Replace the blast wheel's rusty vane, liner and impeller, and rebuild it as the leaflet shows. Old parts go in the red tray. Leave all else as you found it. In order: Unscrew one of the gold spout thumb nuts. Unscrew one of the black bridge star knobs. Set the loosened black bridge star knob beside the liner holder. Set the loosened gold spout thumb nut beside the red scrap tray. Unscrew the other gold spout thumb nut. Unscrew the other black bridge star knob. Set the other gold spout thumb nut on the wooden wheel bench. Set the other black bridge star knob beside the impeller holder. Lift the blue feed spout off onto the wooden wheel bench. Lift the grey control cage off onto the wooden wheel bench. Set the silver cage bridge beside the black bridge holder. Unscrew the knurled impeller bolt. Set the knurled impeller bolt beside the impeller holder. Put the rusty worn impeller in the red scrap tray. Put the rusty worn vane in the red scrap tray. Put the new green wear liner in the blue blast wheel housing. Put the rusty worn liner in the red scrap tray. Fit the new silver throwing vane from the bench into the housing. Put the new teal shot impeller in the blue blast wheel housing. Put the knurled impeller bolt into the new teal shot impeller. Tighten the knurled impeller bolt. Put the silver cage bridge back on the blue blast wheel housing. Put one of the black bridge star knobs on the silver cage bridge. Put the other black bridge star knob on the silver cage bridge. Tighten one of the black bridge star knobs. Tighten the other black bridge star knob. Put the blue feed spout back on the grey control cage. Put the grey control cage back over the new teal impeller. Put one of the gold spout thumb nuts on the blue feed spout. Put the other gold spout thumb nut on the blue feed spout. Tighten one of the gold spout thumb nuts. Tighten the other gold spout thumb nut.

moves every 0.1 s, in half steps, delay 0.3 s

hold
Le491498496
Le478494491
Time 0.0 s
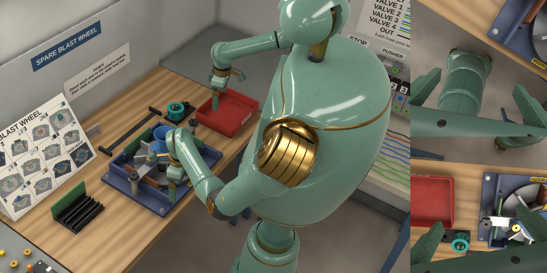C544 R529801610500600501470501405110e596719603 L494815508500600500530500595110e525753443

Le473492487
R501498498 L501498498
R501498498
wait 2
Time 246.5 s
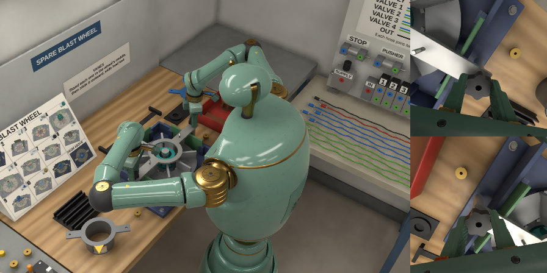C544 R505839617499600500506500400034e562776662 L452839541500600499461499408034e440782469

R496496500497618501500 L500500500501618498500
R496496500497620501500 L500500500501620498500
R496496500499612502500 L500500500501612498500
R497496501499572502500 L500500500501572498500
hold
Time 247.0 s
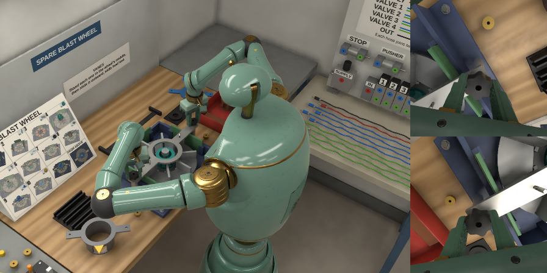C544 R505839617499600501415500448034e561772661 L452839540500600499400500491034e441789469

R497496501499504502500
hold
R497498501499494502515 L500500500500494500516
R497498501497464503500 L500502500500466500500
R497502501497430503500 L502504501501432503500
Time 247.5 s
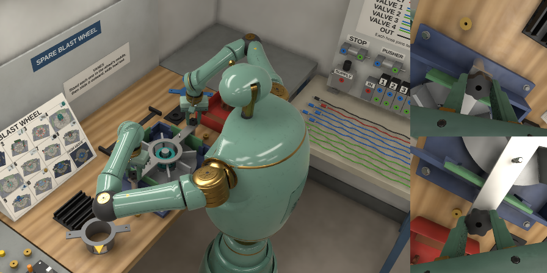C544 R505839617499600501401499488034e560769661 L452839541500600499406500534034e442793469

R500502500499402502500 L502502501501402503500
R503500499499386502500 L503498499502386501500
R503500499500378500500 L501498498503378499500
R501500498502376501500 L501498498503378499500
R500500500501378503500 L500498500502378501500e496476499
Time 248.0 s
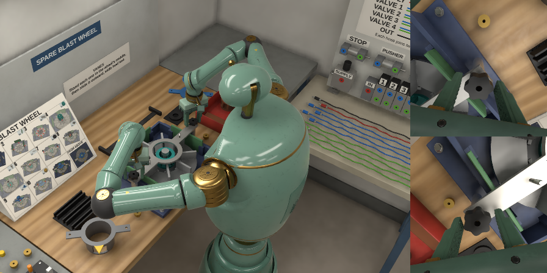C544 R504839618498600499422498438049e561772662 L452840541498600499402498480050e441790469

R500498500499378502500 L500498500502378501500
R502498501499378502500 L500498500502378501500
R501498498501376503500 L500498500502376501500
R501500498501376503500 L503498499501378498500
R501500498502378501500 L501498498501378498500
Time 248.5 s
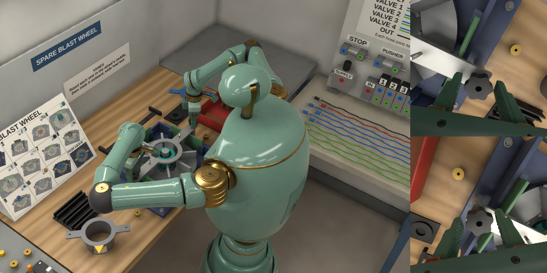C544 R504839618499600498521498402049e562777662 L452840541498600500475500403050e440783469

R502500501502378501500 L500498500503378499500
R502500501501378503500 L500498500502378501500
R500498500501376503500 L500498500502376501500
R500498500501378503500 L500498500501376498500
R500500500501378503500 L501500498501378498500
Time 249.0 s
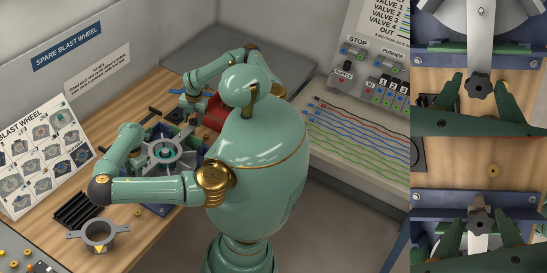C544 R504839618500600499597499477049e562782662 L451840541499600500576501435050e440775469

R500500500501376503500 L503500499503378499500
R502498501502376501500 L503498499502378501500
R503498499502376501500 L500498500500376500500
R501500498499378502500 L500498500501378498500
R500500500499378502500 L500498500503378499500
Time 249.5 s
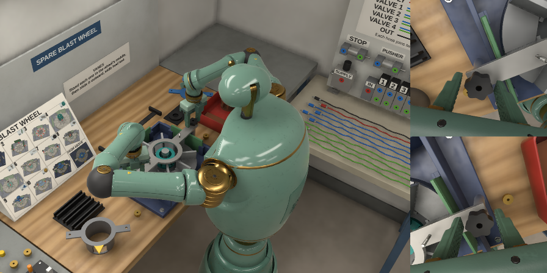C544 R504839618499600500563500578049e562787661 L452840540498600500591501540050e441767470

R500498500501378503500 L501498498502376501500
R501498498501386503500 L501498498502384501500
R501500498500426500500 L502498501502428501500
R500500500500472500500 L502500501500472500500
L501500498
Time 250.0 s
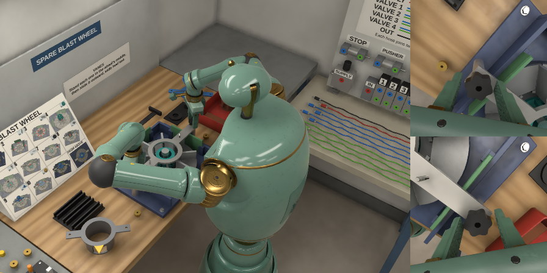C544 R504839618498600500459499591049e562792661 L451839540498600500504500600050e442759473

hold
R501498498500502500460 L500498500501504498460
R503498499501506498460 L500498500501508498460
R503500499501518498460 L499498497501520496460
R502500501503558499490 L499496497501558498500
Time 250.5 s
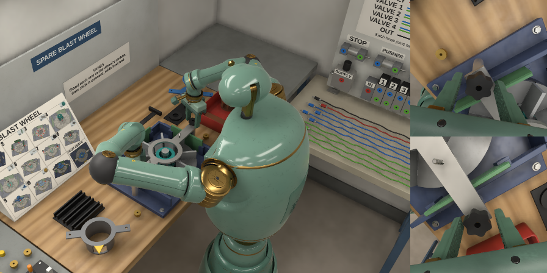C544 R504839618499600500440499580049e563794660 L451839540498600500482500598050e443756474

R502500501503596499490 L499498497500596500500
R504500501501616498490 L498498499502616501500
R504500501501620498500 L498498499502620501500
R504500500501620496500 L499498497502620501500
R503500499501620496500 L499498497502620501500
